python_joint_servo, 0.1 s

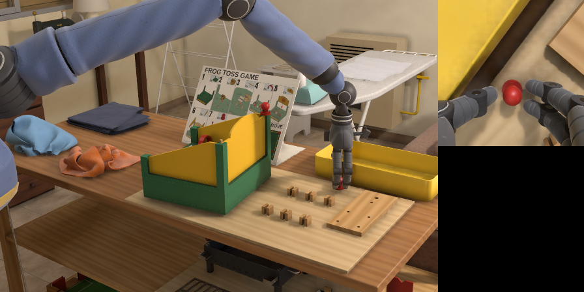R joints -51 124 -5 68 -36 39 -91, 648 -949 40, -1 1 -100, -97 -25 0, 36, tips 0 -30 176, 15 29 178, -15 29 178. Torso joints 660. Base. Camera -1088 -1122 807, 89 28 -35, 29 -96 -4
arm.servo_j([-0.893, 2.156, -0.088, 1.179, -0.628, 0.689, -1.585])
arm.gripper.move(0.036)
arm.move_thumb(0.000, -0.030, 0.176)
arm.move_index(0.015, 0.029, 0.178)
arm.move_middle(-0.015, 0.029, 0.178)
torso.move(0.660)
base.move(0.000, 0.000, 0.000)

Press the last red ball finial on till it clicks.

arm.servo_j([-0.898, 2.151, -0.084, 1.182, -0.620, 0.679, -1.581])
arm.gripper.move(0.035)
arm.move_thumb(0.000, -0.031, 0.176)
arm.move_index(0.015, 0.029, 0.179)
arm.move_middle(-0.015, 0.029, 0.179)
